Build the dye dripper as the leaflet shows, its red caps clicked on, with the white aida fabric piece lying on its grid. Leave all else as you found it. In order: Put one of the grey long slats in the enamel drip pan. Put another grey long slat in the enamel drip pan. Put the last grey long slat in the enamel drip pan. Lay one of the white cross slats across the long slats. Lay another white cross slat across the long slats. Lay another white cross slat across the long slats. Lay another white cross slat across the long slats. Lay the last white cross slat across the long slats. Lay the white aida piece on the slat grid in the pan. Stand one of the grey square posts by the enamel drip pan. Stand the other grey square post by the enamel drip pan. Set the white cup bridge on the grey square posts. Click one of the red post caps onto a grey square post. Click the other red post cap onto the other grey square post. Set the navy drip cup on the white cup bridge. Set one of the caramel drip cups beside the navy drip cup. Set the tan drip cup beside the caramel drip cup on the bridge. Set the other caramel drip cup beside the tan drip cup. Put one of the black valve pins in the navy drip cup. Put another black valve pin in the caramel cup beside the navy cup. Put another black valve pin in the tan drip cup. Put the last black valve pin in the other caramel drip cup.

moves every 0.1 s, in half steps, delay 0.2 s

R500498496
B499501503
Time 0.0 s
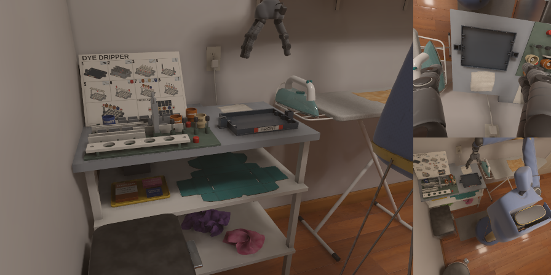C523 R555529526500600500406500465152t500408677i515590678m485590678e662416529

R498498498 B497503511
B495505522
R496498494 B492508533
B489511543
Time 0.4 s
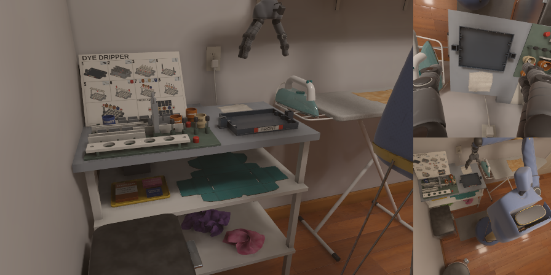C523 R552529523500600500407500462152t500408677i515590678m485590678e660416529

B486513553
B484514561
B482516568
B481517574
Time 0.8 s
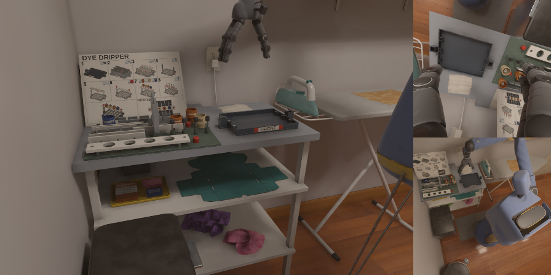C523 R530529500500600500413500450152t500408677i515590678m485590678e639416523

B480518577
B479518579
B479518579
B479518577
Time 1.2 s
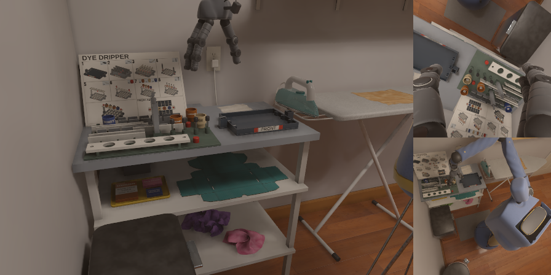C523 R503529460500600500427500432152t500408677i515590678m485590678e605416507

B480518574
B482517570
B484515562
B486513555
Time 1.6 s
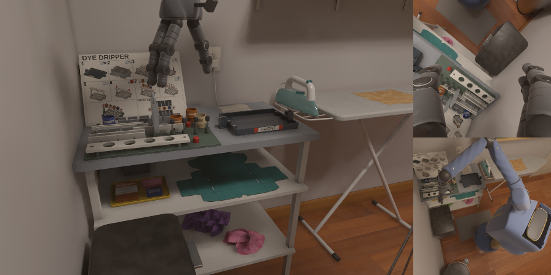C523 R485529414500600500444500417152t500408677i515590678m485590678e574416482

B488511546
B491508536
B494506524
B496503513
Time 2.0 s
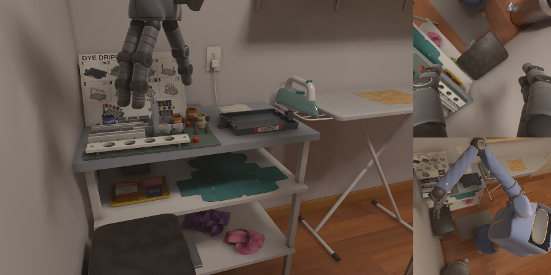C523 R479529380500600500458500409152t500408677i515590678m485590678e555416460

B499502507
B500504510
B500507520
B500511532
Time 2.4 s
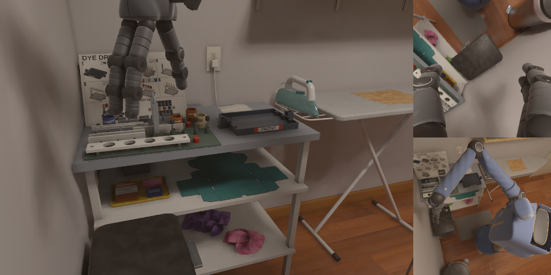C523 R478529372500600500462500408152t500408677i515590678m485590678e550416452

B500515542
B500518552
B500521561
B499524567
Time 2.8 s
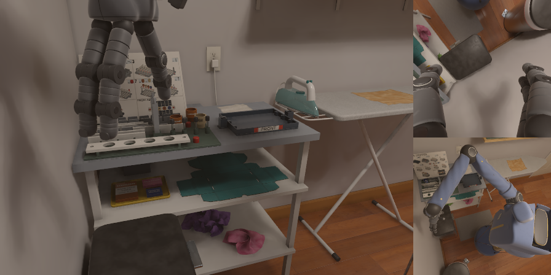C523 R474529348500600500472500404152t500408677i515590678m485590678e538417438

B499526573
B499527576
B499528579
B499528579
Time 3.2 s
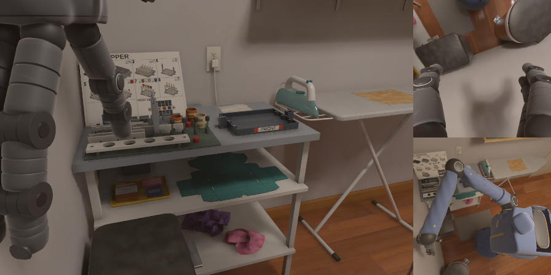C523 R473529302500600500492500400152t500408677i515590678m485590678e518416405

B499527577
B499526574
B499524569
B499521561
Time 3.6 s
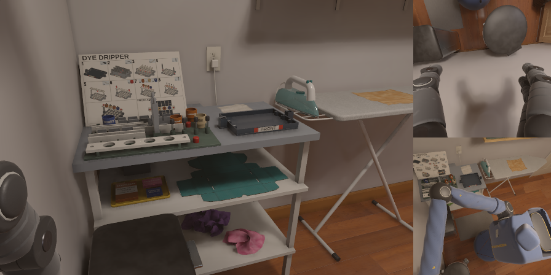C523 R483529250500600500516500401152t500408677i515590678m485590678e503416362

B499519553
B500516544
B500512534
B500508523
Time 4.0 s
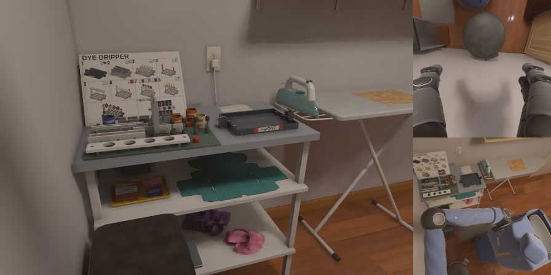C523 R499529214500600500533500405152t500408677i515590678m485590678e499416325

B500504511
hold
hold
hold
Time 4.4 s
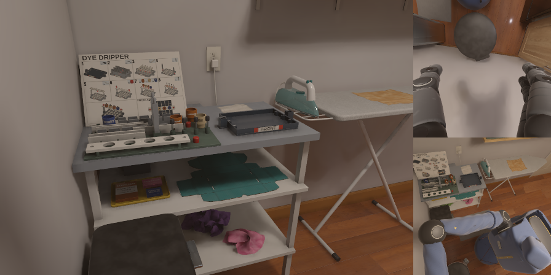C523 R506529203500600500538500408152t500408677i515590678m485590678e499416310

hold
hold
hold
R504492500e498498498
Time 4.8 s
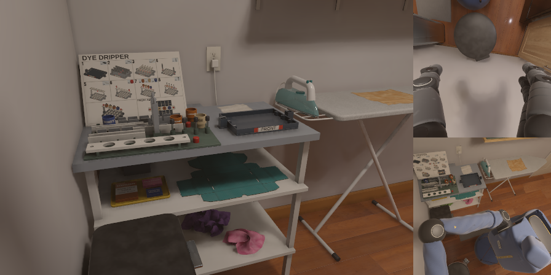C523 R505529203500600500538500408152t500408677i515590678m485590678e499416311

R502482500e498488498
R502472500e498478498
R504464500e498470498
R504454498e498464498
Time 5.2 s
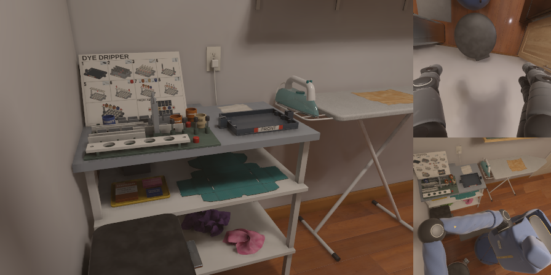C523 R505527204500600500538500408152t500408677i515590678m485590678e499415311

R504446498e500458498
R504446498e500456498
R504450500e500458498
R502456500e498462498
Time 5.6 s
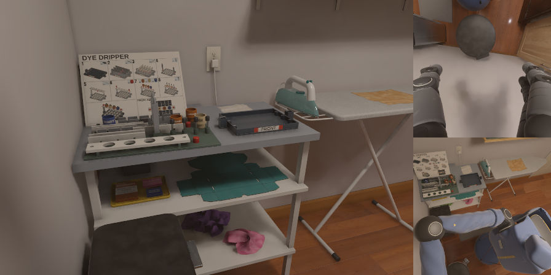C523 R505517204500600500538500408152t500408677i515590678m485590678e499406311

R502456500e498462498
R504456498e498462496
R504454498e500460496
R504458498e498462496
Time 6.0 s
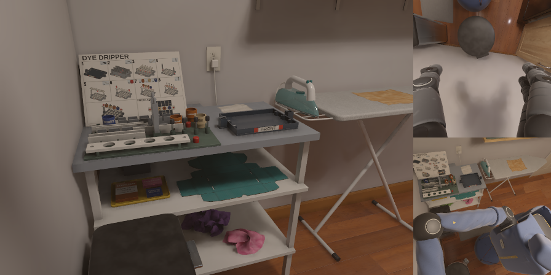C523 R505507204500600500538500408152t500408677i515590678m485590678e499397311

R504456500e498462498
R504458500e498464498
R504460498e498466498
R504458498e498466496
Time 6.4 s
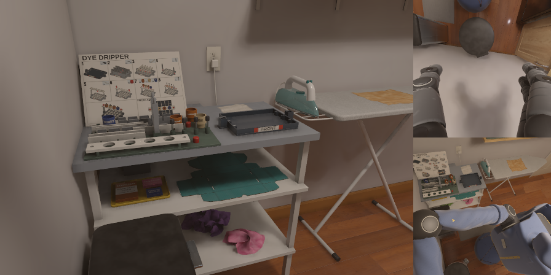C523 R505498204500600500538500408152t500408677i515590678m485590678e499387311

R504460498e498464496
R504458500e498462498
R504458500e498464498
R502458500e498466498
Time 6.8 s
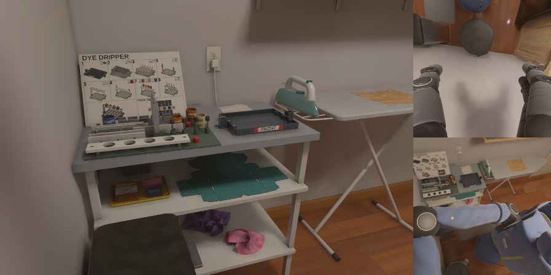C523 R505489203500600500538500408152t500408677i515590678m485590678e499379311

R502460498e498466496
R504460498e498464496
R504458498e498462496
R504456500e498462498
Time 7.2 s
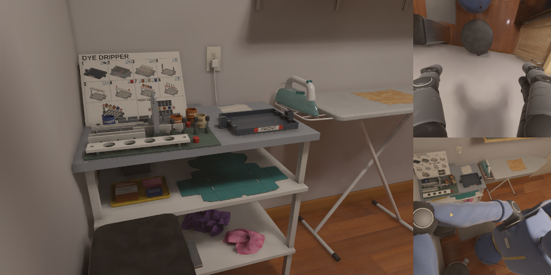C523 R505481204500600500538500408152t500408677i515590678m485590678e499370311

R504458500e498464498
R504464498e496468496
R504472498e494474494
R504482498e496484496
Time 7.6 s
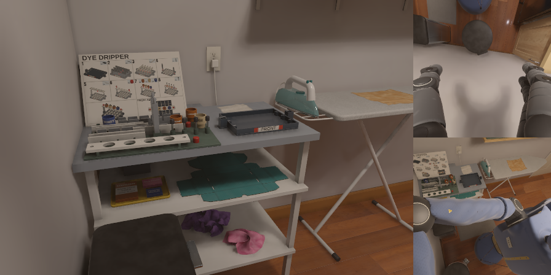C523 R505472204500600500538500408152t500408677i515590678m485590678e499361311

hold
hold
hold
hold
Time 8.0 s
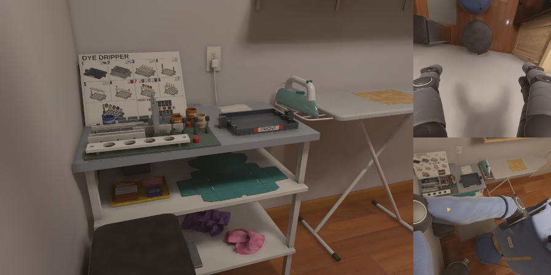C523 R505469203500600500538500408152t500408677i515590678m485590678e499357311

R504496500
R502496502t500505500i500495500m500495500
R495494516t500512500i500488500m500488500
R486494533i500489500m500489500
R475500552t500510499i500490499m500490499
R468508566500502500500t500507499i500489499m500489499
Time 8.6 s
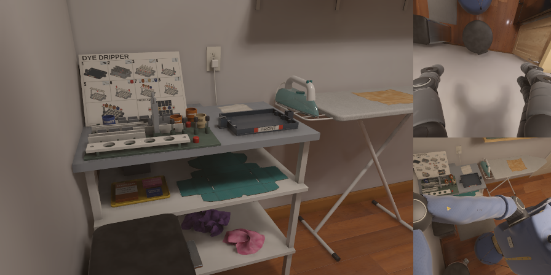C523 R505469205500600500538500408148t500414677i515584679m485584679e498356312

R461516580t500506500i500489500m500489500e474510574
R459522589t500506500i500488500m500488500e477510581
R459524591t500507500i500487500m500487500e477514583
R459524593502502500500t500508500i500488500m500488500e479518585
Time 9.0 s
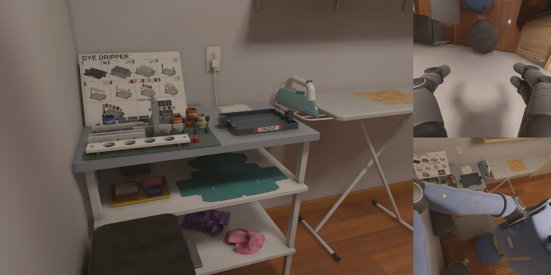C523 R497471219500600500537500407122t500425676i515570678m485570678e494358327

R461524592t500508500i500488500m500488500e481520587
R461526592500502500500t500508500i500488500m500488500e485522587
R463524592t500509500i500488500m500488500e489520587
R463524594502502500500t500509500i500488500m500488500e491522587
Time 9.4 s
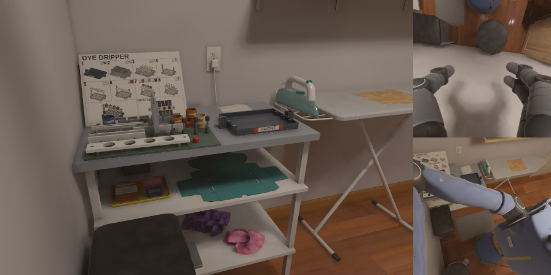C523 R487477240500600499537499407099t500434677i515556678m485556678e489361346

R463524596t500510500i500488500m500488500e493524587
R465524596t500510500i500488500m500488500e497524588
R467524594500502502500t500511500i500488500m500488500e501524588
R467524594t500512500i500488500m500488500e505526588
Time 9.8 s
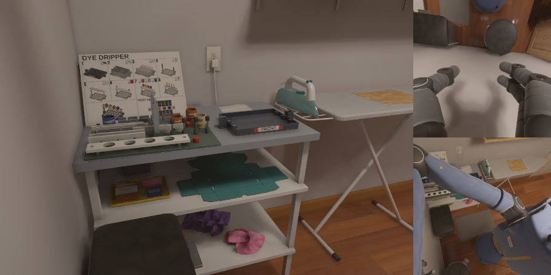C523 R479483261501600499536499407074t500445677i515541678m485541678e488365366

R467524596502502500500t500512500i500488500m500488500e507528586
R469524596t500512500i500490500m500490500e509530584
R471524596t500512500i500495500m500495500e513530585
R471524596500502502500t500512500i500497500m500497500e517530585
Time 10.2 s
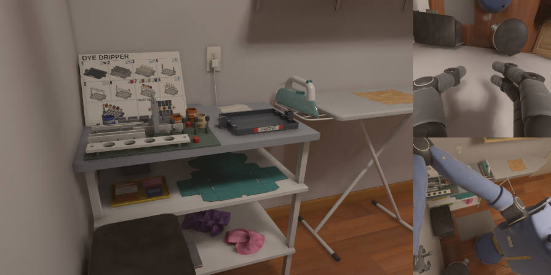C523 R471489282501600499535499406046t500459677i515527678m485527678e489370385

R474524598t500512500i500498500m500498500e519532585
R476524600502502500500t500503499i500495499m500495499e521534581
R476526598t500510496i500490497m500490497e522536577
R476526598t500503499i500498499m500498499e526536577
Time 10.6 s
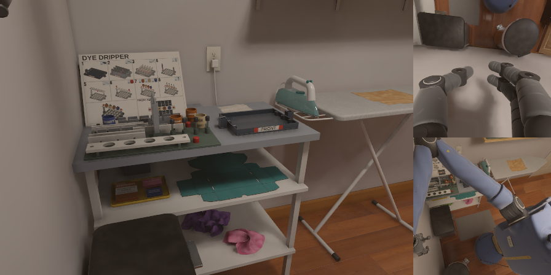C523 R464495304500600498533498406025t500473677i515521678m485521678e493376405

R478524597t500510498i500496499m500496499e528536576
R480524599500502502500t500499502i500506502m500506502e532538576
R480524599t500498502e534538572
R480524599502502500500e534540568
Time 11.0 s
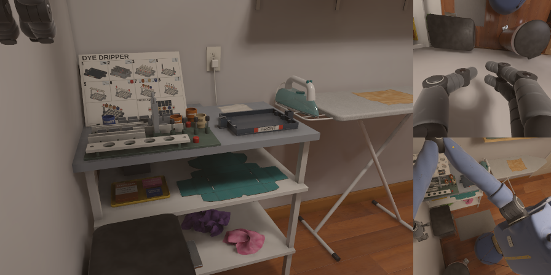C523 R458501325501600499533498406013t500480675i515516676m485516676e499384422

R482524599502502500500e536542566
R484526601e538542564
R484524599502502502500e540542562
R486524601e539544558
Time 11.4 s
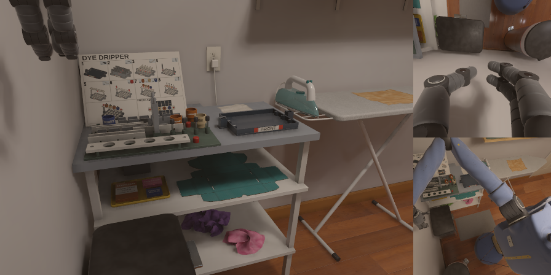C523 R453507348501600498532498405019t500479677i515520678m485520678e508392438

R488524601e541544556
R488526601502502500500e541546554
R490524601
R490524601e541562550
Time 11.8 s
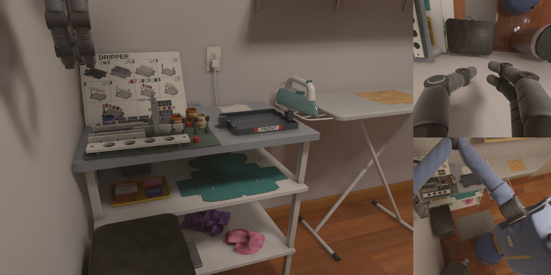C523 R449513370501600498531498405019t500478677i515521678m485521678e517401451

R490524601502502502500
R494526603
R494524601
R494524601502502500500
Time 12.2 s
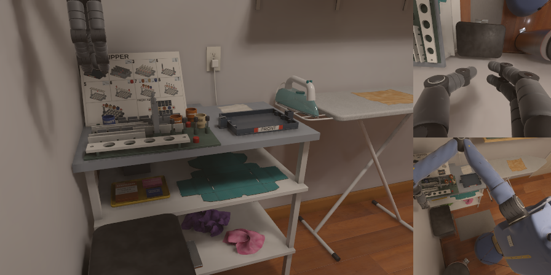C523 R446519393501600498530498405019t500478677i515521678m485521678e527414462

R496522600
R496522602
R498524602502502502500
R498524602
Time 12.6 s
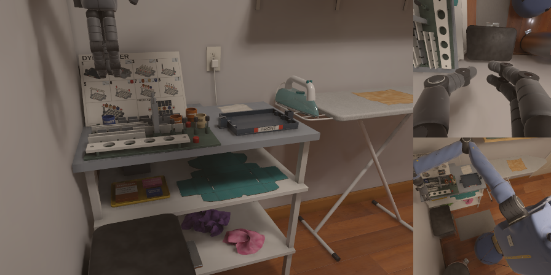C523 R444525415502600498529497404019t500478677i515521678m485521678e536423469

R500522600
R502522602502502500500
R502522602
R502524600
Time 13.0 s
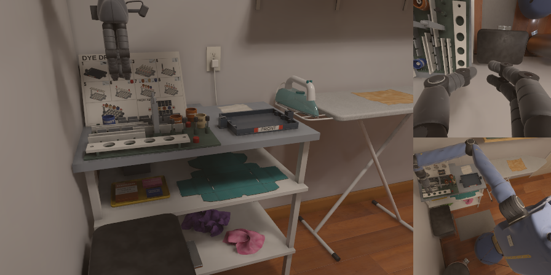C523 R443532438501600498528497404019t500478677i515521678m485521678e544431474

R504522596502502502500
R505518592
R507518594
R506520598502502502500
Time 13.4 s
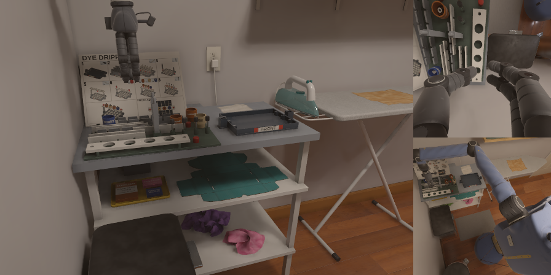C523 R444538460502600497527497404019t500478677i515521678m485521678e548436477

R508522600
R508522600
R509522592
R509522580502502502500
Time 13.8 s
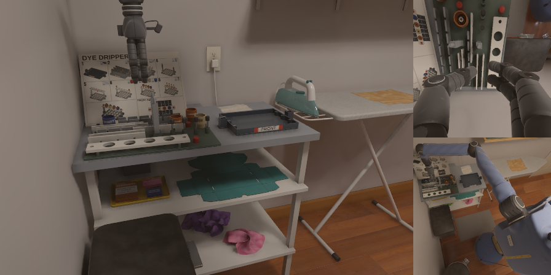C523 R445543482502600497526497403019t500478677i515521678m485521678e550437477

R507520560
R506518542
R503510520
hold
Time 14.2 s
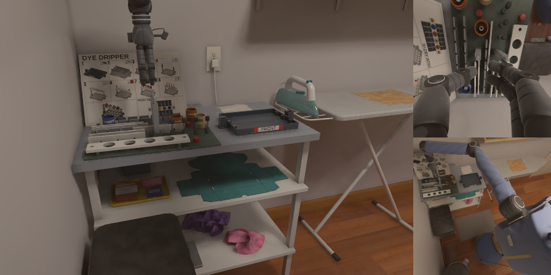C523 R446549500502600497525497403019t500478677i515521678m485521678e549437477

R504494498
R504494498
Rt500503500i500497500m500497500
R499496510t500502499i500498499m500498499
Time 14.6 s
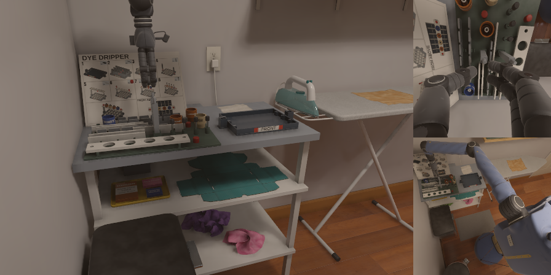C523 R446551503501600498525497403019t500478677i515521678m485521678e548437476

R491496525t500510496i500492497m500492497
R484504541t500501500i500499500m500499500
R483518551500500502500t500508497i500494498m500494498
R483536547t500513494i500489496m500489496
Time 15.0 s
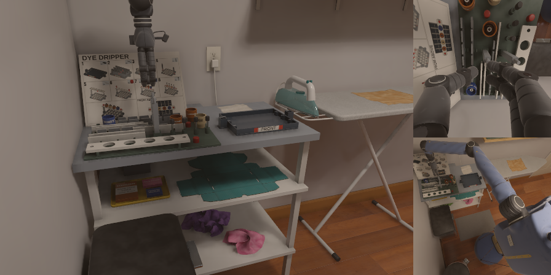C523 R445551505501600498525497403013t500482675i515518677m485518677e545435475

R490552537t500498501i500501501m500501501
R494558528t500501500i500498500m500498500
R497562520t500494504i500504503m500504503
R497566514502500504500t500495503i500503502m500503502
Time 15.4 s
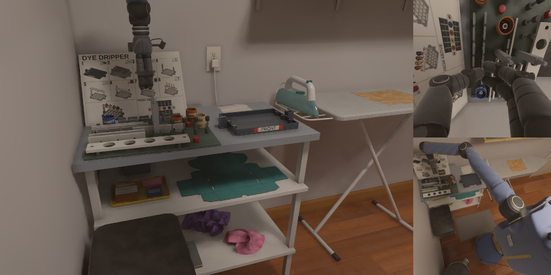C523 R440560515501600497525497403000t500492671i515510675m485510675e532434467

R501564512
R502556508
R502542504
R504528502
